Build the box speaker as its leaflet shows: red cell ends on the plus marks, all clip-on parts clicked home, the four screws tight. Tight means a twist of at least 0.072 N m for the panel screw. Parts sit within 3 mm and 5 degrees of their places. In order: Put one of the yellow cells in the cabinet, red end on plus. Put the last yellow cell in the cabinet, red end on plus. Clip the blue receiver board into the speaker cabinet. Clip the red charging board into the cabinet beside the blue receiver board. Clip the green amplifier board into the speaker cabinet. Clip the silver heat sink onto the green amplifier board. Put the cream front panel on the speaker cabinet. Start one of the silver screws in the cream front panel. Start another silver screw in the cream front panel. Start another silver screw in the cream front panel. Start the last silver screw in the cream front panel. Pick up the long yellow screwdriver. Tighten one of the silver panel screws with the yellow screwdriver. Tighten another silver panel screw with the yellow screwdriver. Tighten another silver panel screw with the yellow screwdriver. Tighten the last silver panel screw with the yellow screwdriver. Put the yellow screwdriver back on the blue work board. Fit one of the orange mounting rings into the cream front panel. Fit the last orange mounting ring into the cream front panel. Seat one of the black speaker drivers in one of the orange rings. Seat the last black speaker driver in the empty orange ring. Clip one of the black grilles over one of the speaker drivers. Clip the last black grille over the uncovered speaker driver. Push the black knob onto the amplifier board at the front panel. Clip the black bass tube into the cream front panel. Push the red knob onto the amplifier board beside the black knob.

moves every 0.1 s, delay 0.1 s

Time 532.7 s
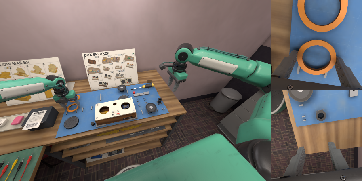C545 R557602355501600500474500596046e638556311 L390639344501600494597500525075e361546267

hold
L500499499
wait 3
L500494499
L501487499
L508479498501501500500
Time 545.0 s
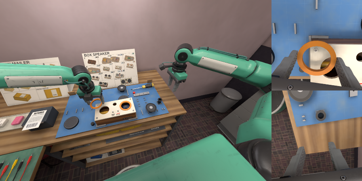C545 R557603355501600500474500596046e638556311 L443616335499600509600500508075e375528276

L518509489e509503509
L507510495e504505506
L501507498500500500500e501506504
hold
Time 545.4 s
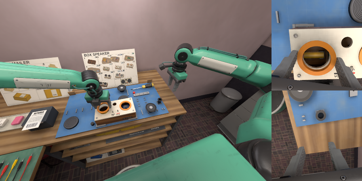C545 R557602355501600500474500596046e638556311 L453619330500600510600499505075e380527281

hold
hold
L499501498500500501500
L499504498500500502500
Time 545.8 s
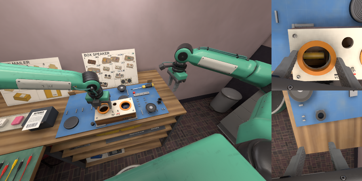C545 R557602355501600500474500596046e638556311 L453620330500600510600500505075e380528281

L499506499500500502500
L500505499
L500503499
L499501498
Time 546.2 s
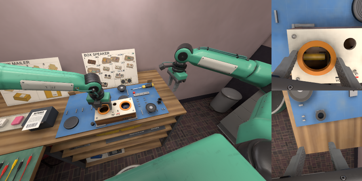C545 R557602355501600500474500596046e638556311 L453622330498600509600502505075e381528282

L499500497
hold
L500499497
L500499497499500500500
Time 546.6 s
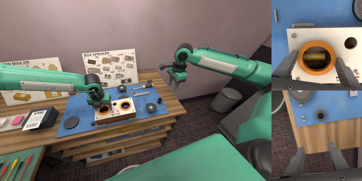C545 R557602355501600500474500596046e638556311 L453623330498600509600502505075e381528282

L499500498496500500500
L500501499494500500500
L500501499495500499500
L499502499496500500500
